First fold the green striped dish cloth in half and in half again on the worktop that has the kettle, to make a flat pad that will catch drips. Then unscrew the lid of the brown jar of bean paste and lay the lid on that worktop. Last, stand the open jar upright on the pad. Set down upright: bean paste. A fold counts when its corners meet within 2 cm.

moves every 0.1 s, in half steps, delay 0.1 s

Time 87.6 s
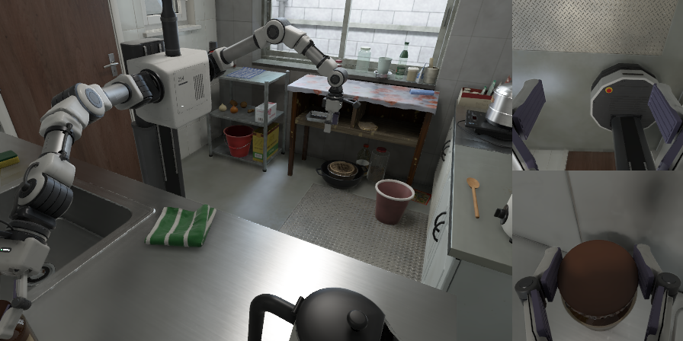C530 R399608328494546411400500507067e386565452 L582634578500600500452500412096e521540612

R566468521500464500500
R569474524500462500500
R574476531497462499500
R581476541497460499500
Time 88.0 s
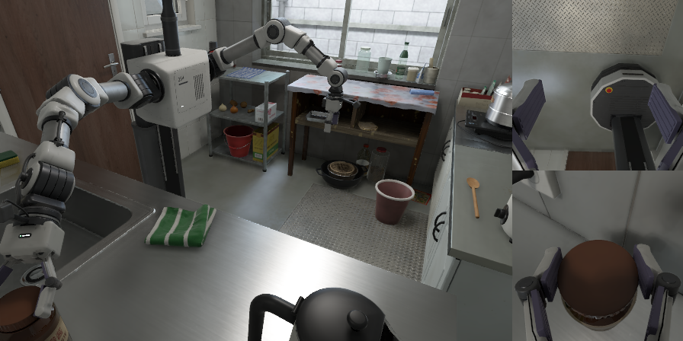C530 R414604331516546413402500481067e383561453 L582634578500600500452500412096e521540612

R585474555500460500500
R588476566500460500500
R588476573500460500500 L496498502499498503500
R589478575500460500500 L493496494497494508500
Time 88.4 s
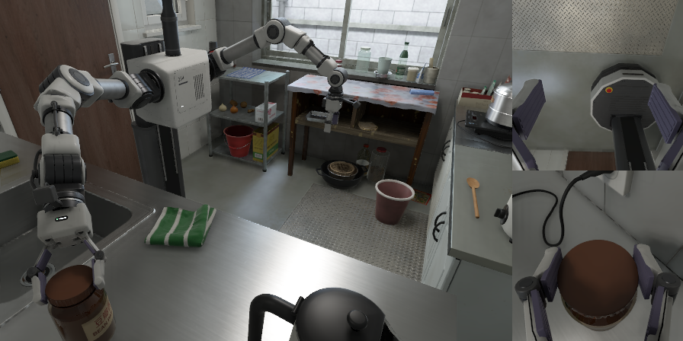C530 R432601341539546421411499455067e379555455 L582634578499600500452500412096e522540612

R588480577500460500500 L487494486495490513500
R585480581499462498500 L485494480494486520500
R580482589499464498500 L481492476491482526500
R574484594500468500500 L477490473490480528500
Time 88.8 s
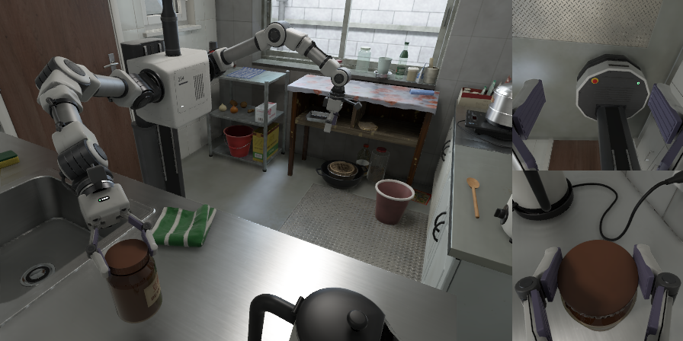C530 R451599355559546434425499433067e378551457 L579633573486599495462490408096e523545611

R569486599500470500500 L476488471491478530500
R568488601500470500500 L476488469491478530500
R566490602500470500500 L478490468489478531500
R566490602500470500500 L478490468489478531500
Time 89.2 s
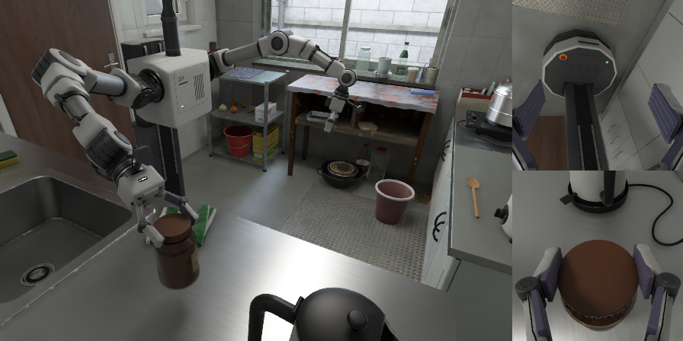C530 R466598373571546447440499420067e376547459 L574630566467593486480479404096e527553610

R566488602502472499500 L476490469490478533500
R564488601502472499500 L476488471489478531500
R562490602500472500500 L476488471489476531500
R560492603500474500500 L476488469489476531500
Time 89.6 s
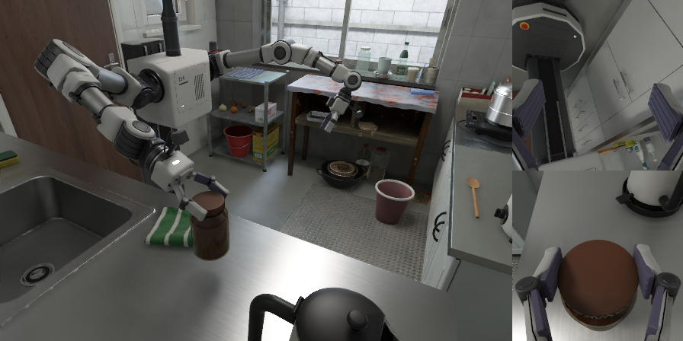C530 R480597393580546461457499410067e379541461 L570628559451583474501470405096e529561610

R560494603500476500500 L476488469489478531500
R561496604500476500500 L476488469489478531500
R560498603500476500500 L478488470489478531500
R559500605502476499500 L478486468489478531500
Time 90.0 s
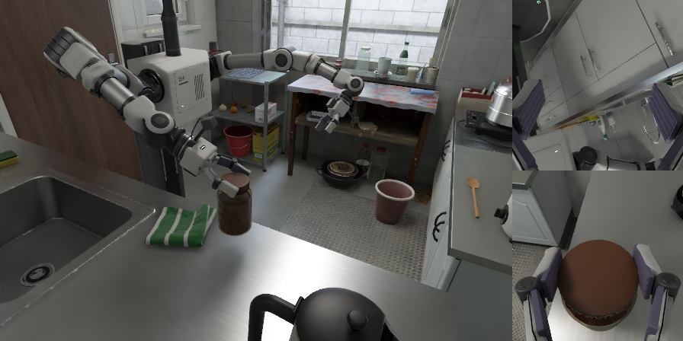C530 R493597413585546475472499404067e386534464 L566626551440569460523467409096e531568609

R559500605502476499500 L476488469490478533500
R559500605500478500500 L476486469491476530500
R559500605500478500500 L476486471491476530500
R558500608500478500500 L476486471489478531500
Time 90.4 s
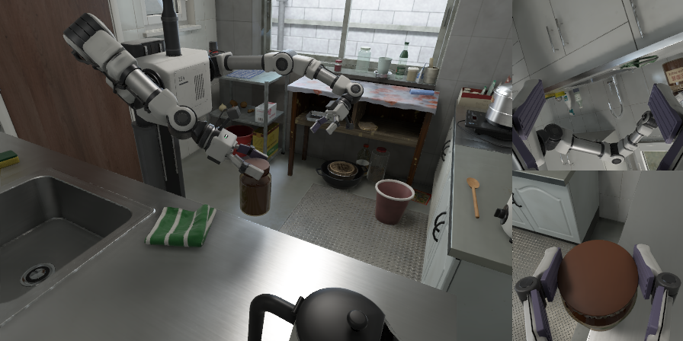C530 R505598434588547489487499401067e399527470 L562624544434552446545469416096e531570609

R556502609500476500500 L478488470489478531500
R553504608500476500500 L478488468489478531500
R551504607502476499500 L478486468491478530500
R551504607502474499500 L477486467491478530500
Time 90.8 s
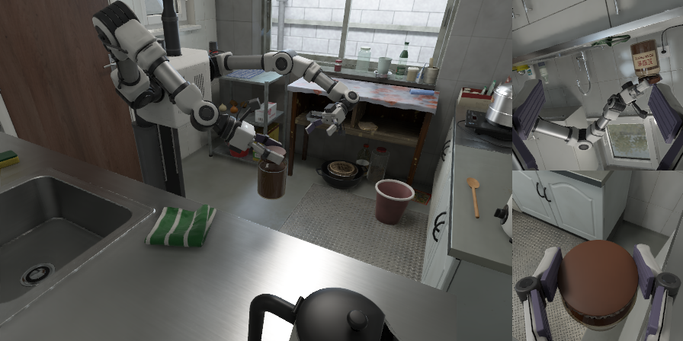C530 R517599455588547503503499400067e414521479 L558622536434533432563476427096e530570608

R549506607500474500500 L474488461491476530500
R549506607500476500500 L472494456490476528500
R549506607502476499500 L466500447490478528500
R548506606502476499500 L463504440490480528500
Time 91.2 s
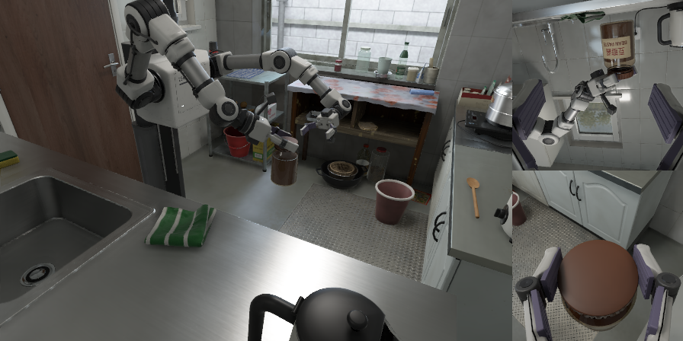C530 R528601476586547518520500402067e430519491 L552620526441515421579487439096e527568604

R544506596499476498500 L463506440492480527500
R536504583499480498500 L468506446493482523500
R524500561502486499500 L475502463494488516500
R516498541502492499500 L483500477496492511500
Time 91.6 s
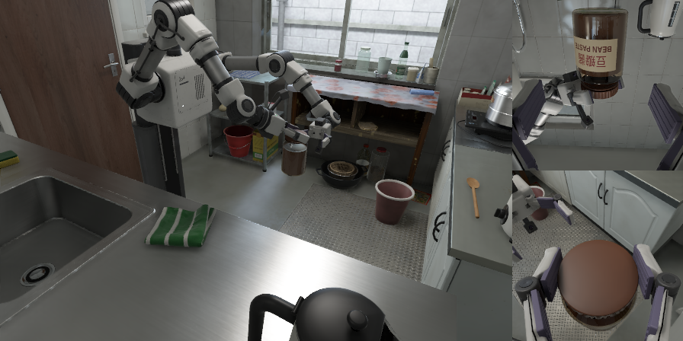C530 R536603492583547529533499406067e442519503 L546622515450502414586498450096e523570597

R507496521 L490500491
R501496508500498500500
L497498503
hold
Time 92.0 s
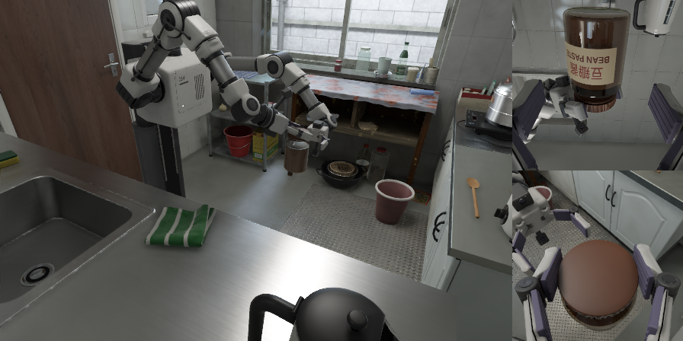C530 R537603495583547531535500406067e444520504 L546622513451500413587500451096e522571596

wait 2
L497496503
R494496502 L495494504
L494494507
R496494502
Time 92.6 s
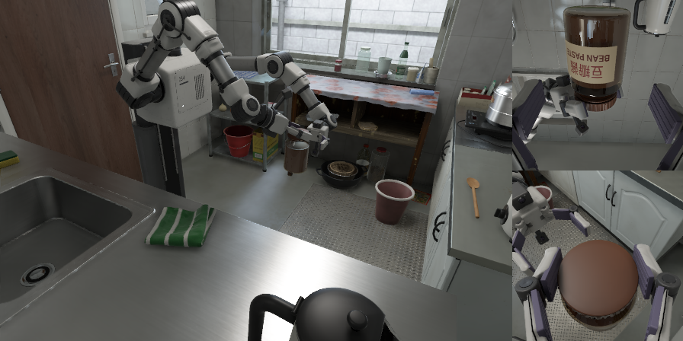C530 R537604495583547531535500406067e444520504 L545622513451500413587500451096e522570596

L497496503
hold
R497496503
L496498502
L491498493
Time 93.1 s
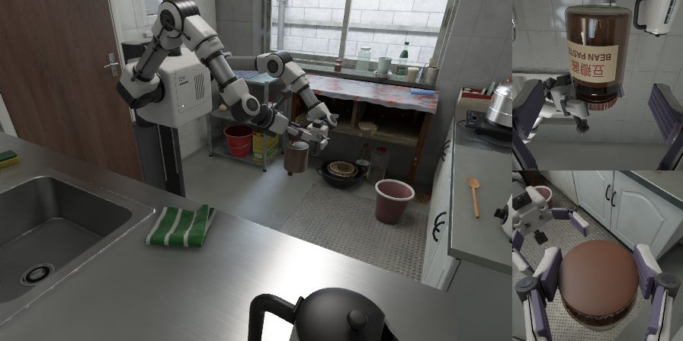C530 R537603495583547531535500406067e444520504 L545622513451500413587500451096e522570596

L484498479
L474500459
L465502445
L461502441
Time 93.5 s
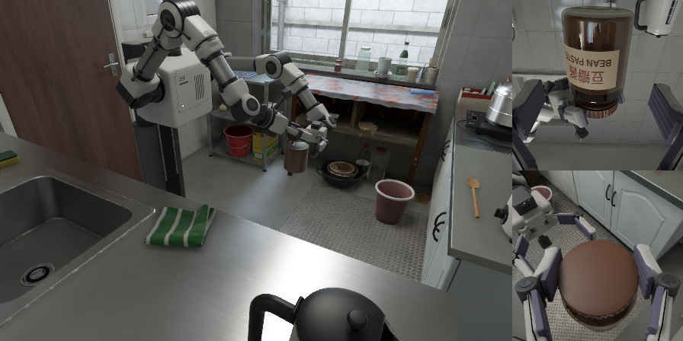C530 R537603495583547531535500406067e444520504 L542622507451500413587500451096e519572591

L463500444
L469498454
L477498467
L484498479
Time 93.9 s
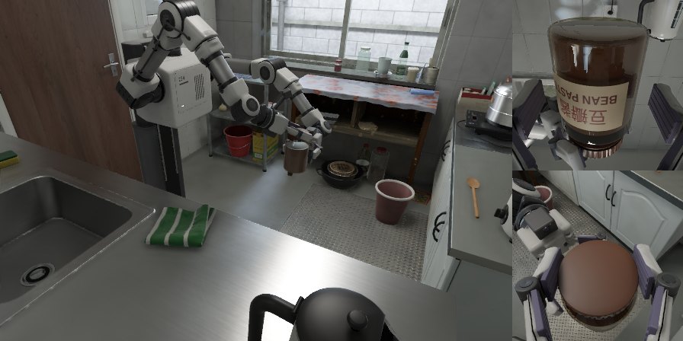C530 R537603495583547531535500406067e444520504 L535623495451500413587500451096e514575586

L489496490
L495496498
hold
hold
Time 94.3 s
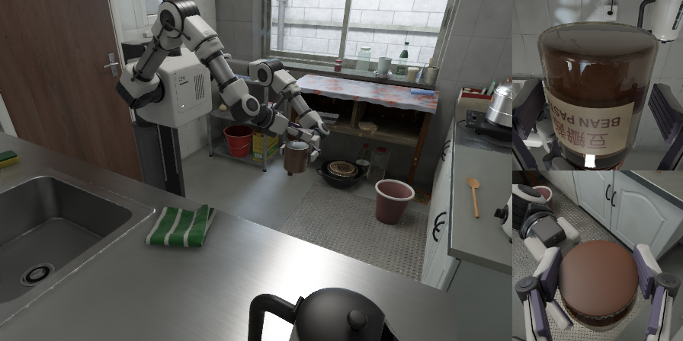C530 R537603495583547531535500406067e444520504 L534623492451500413587500451096e513576585

L497496503500500500460
L497496503500500500460
L497496503500500500460
L498498505500500500460
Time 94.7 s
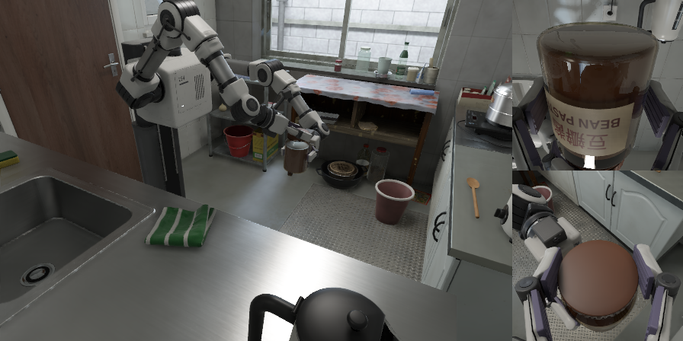C530 R537603494583547531535500407067e444520504 L533623492451500413587500451080e513576585

L498496505498500501490
L498496505498500501490
L499496503500500500490
hold
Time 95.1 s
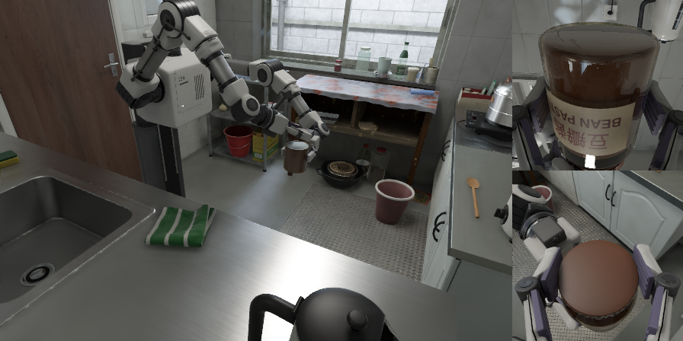C530 R537603495583547531535500406067e444520504 L533623492451500413587500451080e513576585

L498498505
L498498505
hold
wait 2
R497498503500500500523
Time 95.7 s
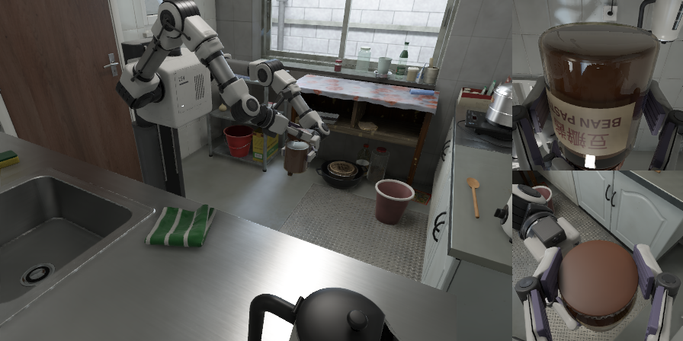C530 R537603495583547531535500406067e444520504 L534623492451500413587500451080e513576585

hold
hold
hold
R495498504
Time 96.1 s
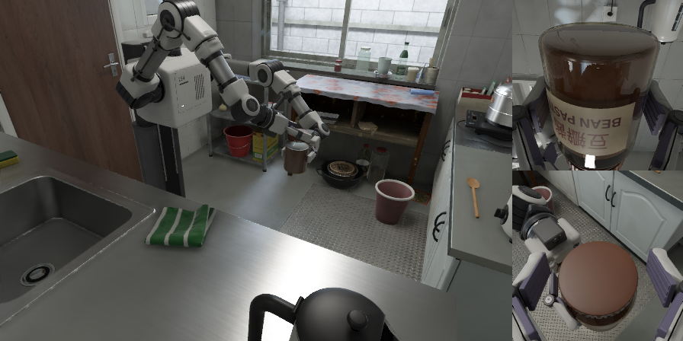C530 R537603494583546531535500406090e444520504 L534623492451500413587500451080e513576585

R490492502
R482486499
R468478492
R457472486502500504500
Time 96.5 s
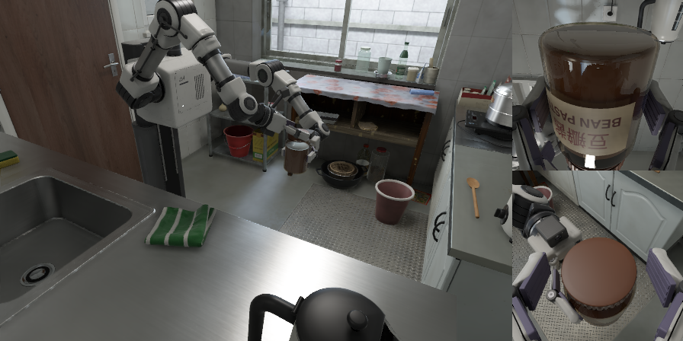C530 R533601493583547531535500406090e440518502 L534623493451500413587500451080e513576585

R444472481505504511500
R436478478510508522500
R429490476516514532500
R426498471518520542496
